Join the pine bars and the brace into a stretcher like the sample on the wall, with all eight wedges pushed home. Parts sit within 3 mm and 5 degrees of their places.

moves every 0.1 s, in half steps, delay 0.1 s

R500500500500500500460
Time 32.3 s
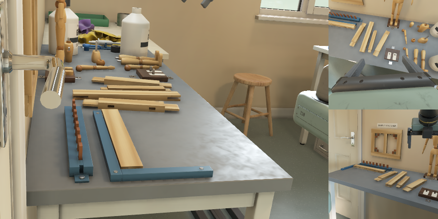C519 R526521579445578470449496586110e612441532

R497502490502496502460
R493506479506492503460
R489512455515482506500
R481520428523472509500
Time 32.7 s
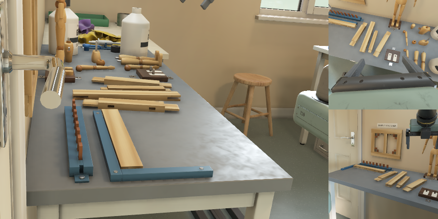C519 R525522575445578471445492583110e612441531

R475526406528464513460
R472528397532460514460
R471530393534458514465
R471530391534456514500
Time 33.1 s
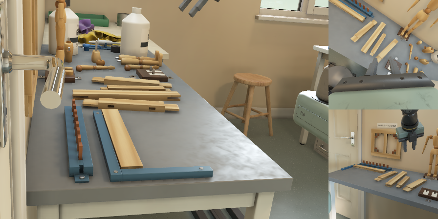C519 R520528554445579473426469560026e614438522

R469530393532456514500
R471530391532458514500
R471530391534458514500
R471530393534456514500
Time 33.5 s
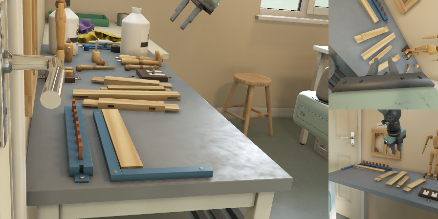C519 R514534533445579474417451528027e614437516

R471530393534456512500
R469530391534456512500
R471530391534456512500
R471530391534456512500
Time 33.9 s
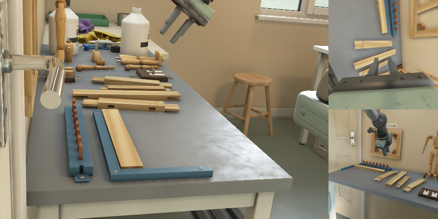C519 R506541506445580477422441480027e610438514

R471528391532456512500
R469530391532456512500e447514476
R470530395532458512500e447516460
R472528397532460512500e451516443
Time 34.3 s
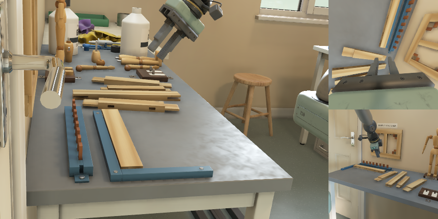C519 R501547485445581479438444445027e600440510

R474526398531460510500
R474526398531458510500
R474528396531458510500
R473528394531458510500
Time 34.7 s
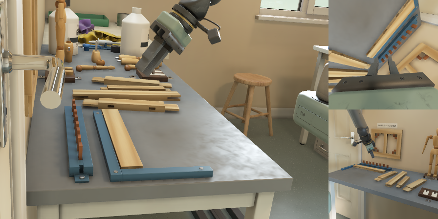C519 R494554463445581481464456417027e589444495

R471530391533456510500
R471530391533456510500
R473530392533456510500
R474526400531458508500
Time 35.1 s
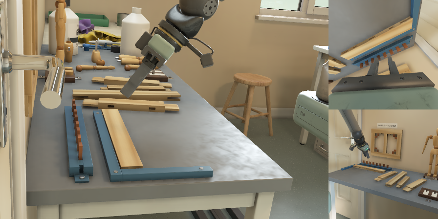C519 R487561436445582483502481402027e583452475

R478524414527466507500e474540453
R485516441517476506500e480530470
R492510465510486503500
R496502484504494502500
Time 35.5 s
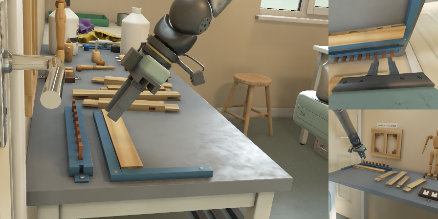C519 R483566420445582485525499403027e578461463

hold
hold
hold
R496506500
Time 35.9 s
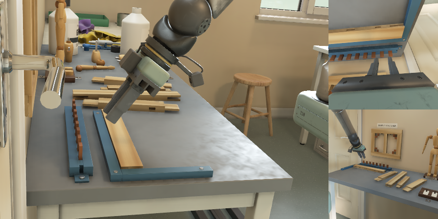C519 R482566418445582485526500404027e577462462

R490512501
R484522498
R477528497
R473536495
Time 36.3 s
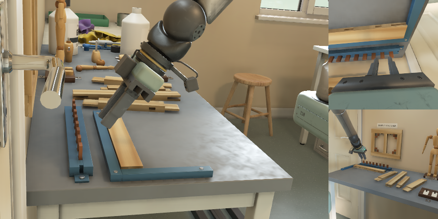C519 R480569418445582485526500404027e575464461

R469538496
R471538495
R475534497
R483524496
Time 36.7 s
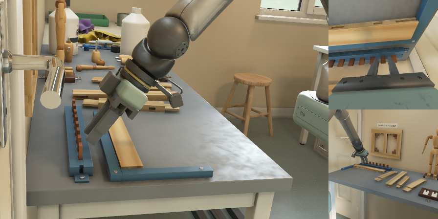C519 R473577417445582485526500404027e569472459

R490514497
hold
hold
R500500500500500500473
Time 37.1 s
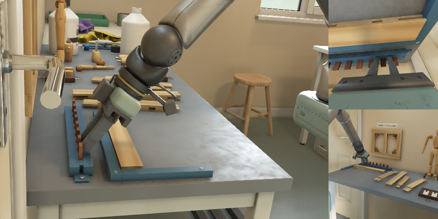C519 R471580417445582485526500404027e566475458

hold
R500500500
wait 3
R500494500
R500488500
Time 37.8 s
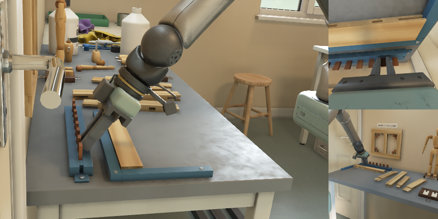C519 R471580417445582485526500404015e566475458

R500478500
R500468500
R502464502496506498500
R506468503490516499500
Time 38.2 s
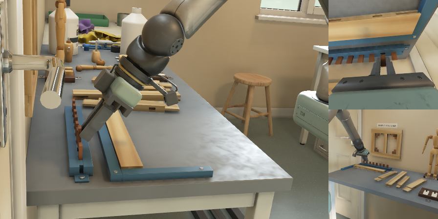C519 R471574417445582485526500403015e567473460

R517480504476532499500
R527492507459552497500
R533500510447566496500
R537506510441574495500
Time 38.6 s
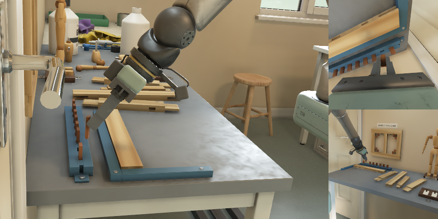C519 R476571418441579483495476403015e573468458

R539506509435578494500
R540508511433578494500
R540510513433576492500
R540510511431572492500
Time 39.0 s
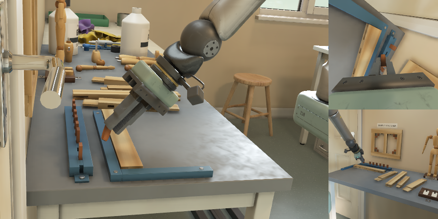C519 R484572420435574482450441437015e583466451

R540508513427572493500
R540508511426570491500
R540510511424568491500e486484536
R540510511422566491500e478488539
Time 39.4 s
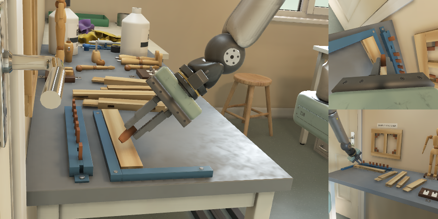C519 R493574423428567480430431520015e585462454

R540510511422564491500e473492541
R538510512422562489500e470496540
R531516508426556489500e466506532
R521524506434548490500
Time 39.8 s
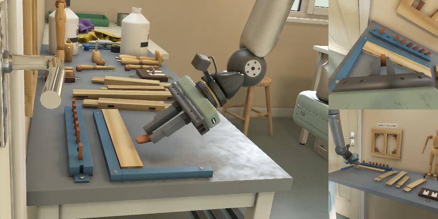C519 R501576426423561479448461576015e579460463

R506530501453534491500e454526521
R494528497469520496500e454528523
R490518497484510498500e464522520
R492510499494504499500e480512514
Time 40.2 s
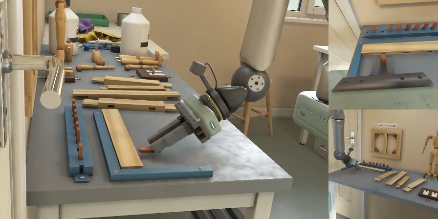C519 R503583426421557478472498596015e570465468

Re491504507
hold
hold
hold
R498500498
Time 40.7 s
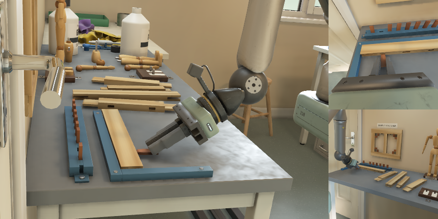C519 R502583426421557478473500596015e567467470

R496500496500502500500e491504509
R492500497e486506514
R485500496e487506512
R481500492e491508507
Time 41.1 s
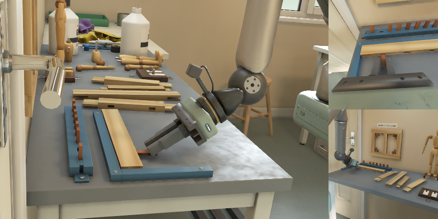C519 R501583425421557479474500597015e565467471

R479500492e494506503
R483500494
R489500495
R494500499
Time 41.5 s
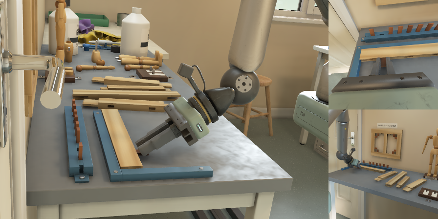C519 R497583424421557479474500597015e564469472

R496500498
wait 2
R496500498500500500510
R496500498500500500509
hold
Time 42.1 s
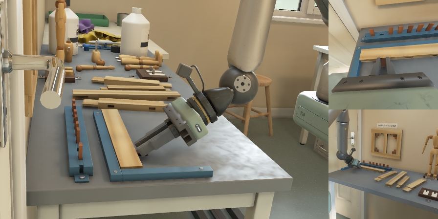C519 R497583424421557479474500597024e564469472

hold
R502496500
R504490502
R504480504502498500500
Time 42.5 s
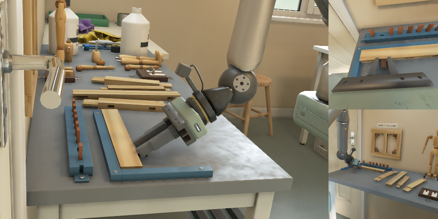C519 R496583424421557479474500597024e564469472

R505470505508494501500
R499468512523484503500
R492476517541470505500
R481484524557458507504
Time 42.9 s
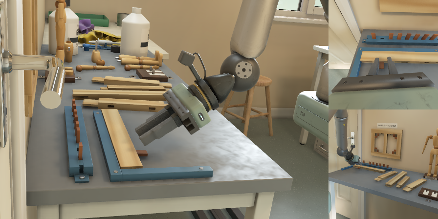C519 R497577426422559479465487593024e568464473

R471490528569446508500
R465494530576438509500
R464494532578436511500e521494475
R466494532578434511500e519498474
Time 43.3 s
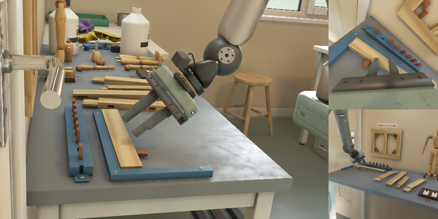C519 R491575431426564479438448560028e574460471

R467494530576432509500e510500481
R466496534573432507500e501504490
R466496532571430508500e494506499
R466496532569428508500
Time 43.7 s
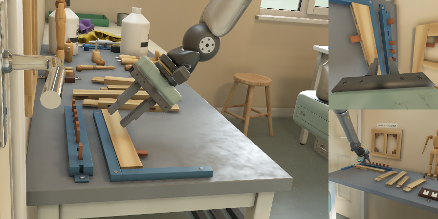C519 R484574438432571481431429486028e576460467

R464496532567426508500
R466496532565426506500
R466496532565424506500
R467496530563424507500
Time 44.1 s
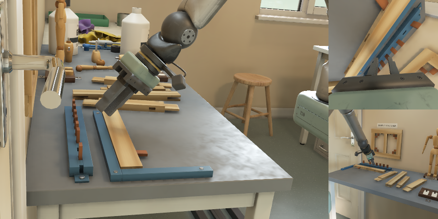C519 R475573446439577483469456416028e572462472

R467500528559426505500
R467506524547438505500
R468516516532456502500
R472526503518474502500
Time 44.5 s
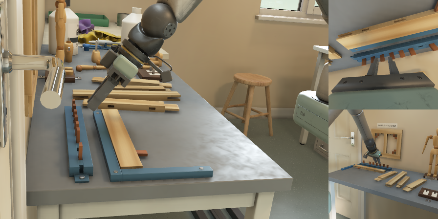C519 R467573452444581485518494402028e564464483

R473532497506488501500
R481528494
R487520495
R492510497
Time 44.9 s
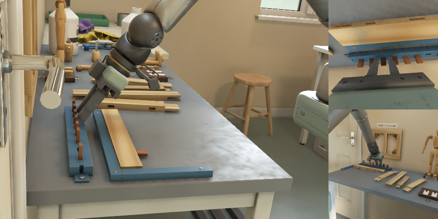C519 R462579452445582485527500404028e558470486

hold
R500500500500500500472
hold
hold
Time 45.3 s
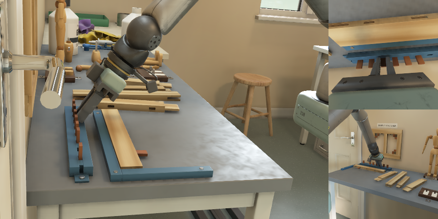C519 R462580452445582485527500404015e557472485

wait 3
R500494500
R500488500
R500478500
R500470502500502500500
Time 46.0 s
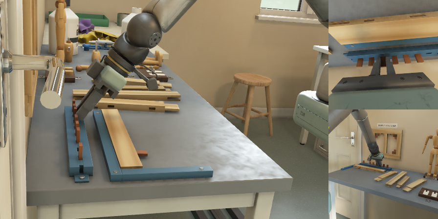C519 R462578452445582485527500404015e557471486

R504466502496508500500
R508468501490516499500
R517478506475532497500
R523490511461550496500
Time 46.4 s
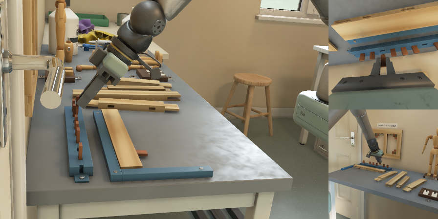C519 R463571452444581485517494402015e561467487

R532500512447566496500
R536506512439576495500
R538508516435578494500
R538510516435576494500
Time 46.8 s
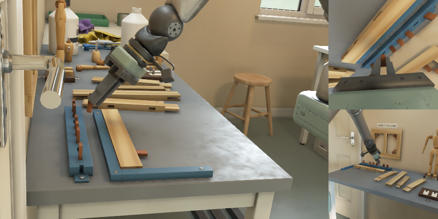C519 R470572455438576483467454417015e567462482

R538510518433574492500
R538508516429572492500e505488528
R538510518427572493500e500490538
R540510513427570493500
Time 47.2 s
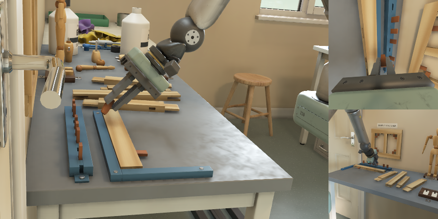C519 R479574458431570481433429481015e570459484

R538510516424568491500
R538508514422566491500
R538510516422564491500
R538512514422560491500
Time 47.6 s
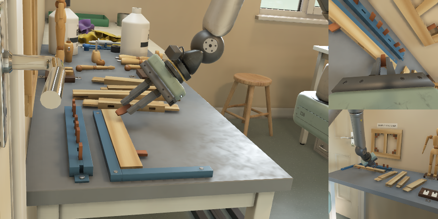C519 R488576462425563480438445556015e567459497

R529518511426554491500
R519524508434548490500e468534552
R504528504453536491500
R494526499469522494500
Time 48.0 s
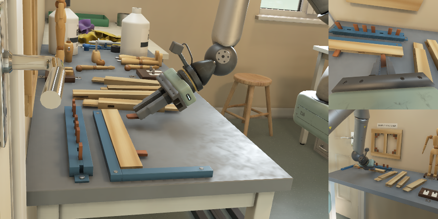C519 R493580464421558479467489594015e562464511

R492520497483510496500
R492510499494504499500
hold
hold
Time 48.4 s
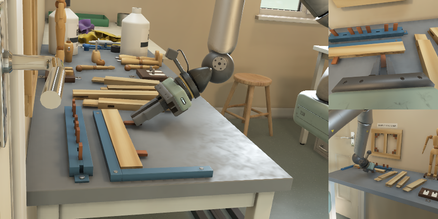C519 R492583464421557478474500597015e557470514

hold
R498500498
R496500496
R492502497
R485502496
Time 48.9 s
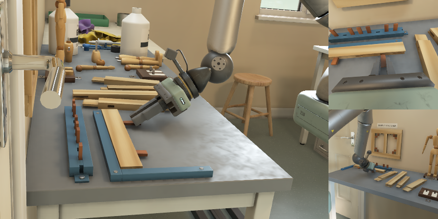C519 R491583463421557478474500597015e557470514

R481500494
R479500492
R483500494
R489500495
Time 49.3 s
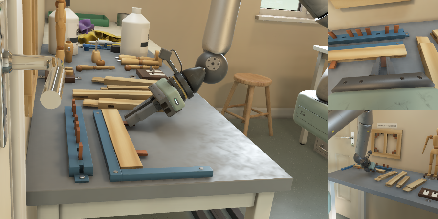C519 R487583462421557478474500597015e556471513

R494498499
hold
hold
R494500499500500502510
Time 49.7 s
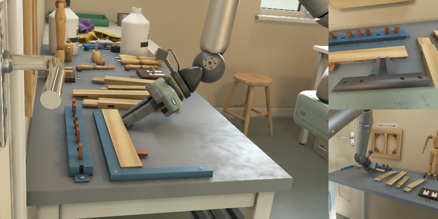C519 R486583462421558479474500597015e556471513

R494500499500500502509
hold
hold
R500498500
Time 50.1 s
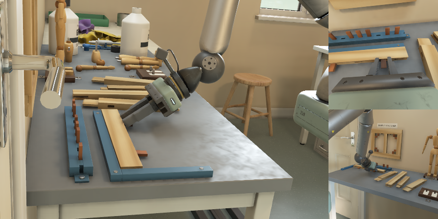C519 R486583462421557479474500597024e556471513

R502490502
R506480503502498500500
R509470509508494501500
R510470519522484501500
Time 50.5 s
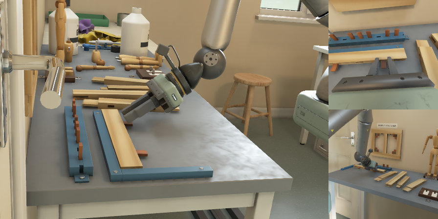C519 R487580462421558478473498596024e557469513

R508476533540470501500
R503484546557456501532
R503490556571444502500
R501494560575436501500
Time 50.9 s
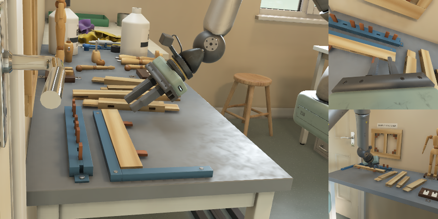C519 R488576470426564479449466579041e566460511

R499496563575434501500
R499498563573430502500
R501496560570426500500
R499496563566426498500
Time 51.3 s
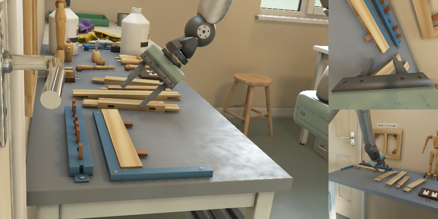C519 R488575482434573482425438524056e572455508

R499496563564424498500
R499498563562420497500
R501498562558418497500
R499498563554418496500
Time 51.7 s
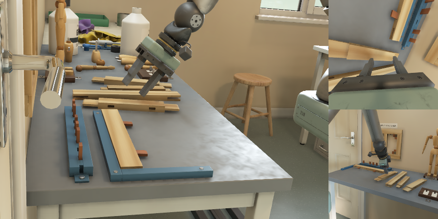C519 R488574496446583485433446449056e574454516

R499498563552416496500
R499498561550414496500
R499500557546416495500e508548602
R496508549536426494500e502550582
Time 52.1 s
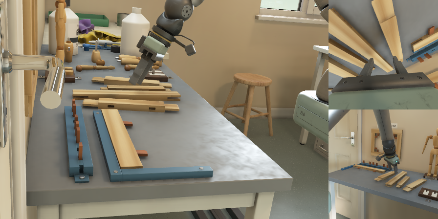C519 R488573512459590489490483402056e576460539

R492520537526444495500e492544551
R492524517516466496500
R493522505506486499500
R494516499502496500500
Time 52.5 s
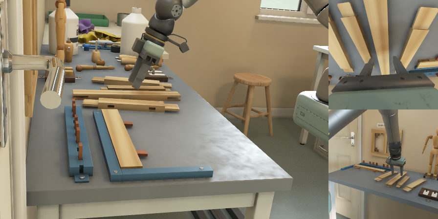C519 R487577518466593491525500403056e575469552

hold
R500502500
hold
hold
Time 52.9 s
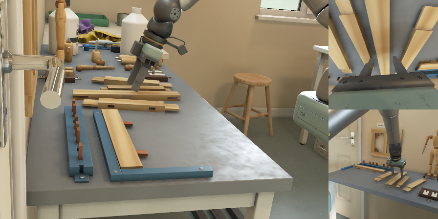C519 R486579518466593491526500403056e574471552

R498506498
R494514499
R492524497
R490528497
R490522497
